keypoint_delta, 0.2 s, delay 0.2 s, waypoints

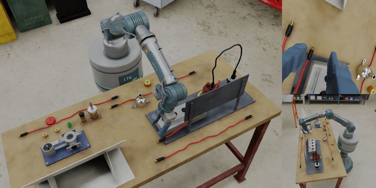R 5 1060 791, -33 94 12, -46 -27 85, 45. Base. Camera 1212, -4 73 68, 100 6 0

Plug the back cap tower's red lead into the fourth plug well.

R495547500493498496493498495 B500500500
